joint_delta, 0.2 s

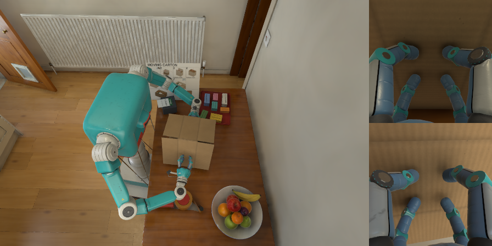R joints 21 41 -37 90 140 -57 -54, 406 -116 908, 0 100 1, 70 -1 72, 44, tips 0 -28 123, 29 0 123, 0 29 123, -29 0 123. L joints 19 38 -33 88 -43 60 -142, 404 115 903, 0 -100 2, -70 1 72, 45, tips 0 29 123, 28 0 123, 0 -29 123, -29 0 123. Torso joints 466. Base. Camera 478 -665 2129, -9 55 -83, 98 17 1

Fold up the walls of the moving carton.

R498484497477494492486501t500499501i501500501m500500500r500500501 L501493497493495499493499i500500500m500500500r500500500
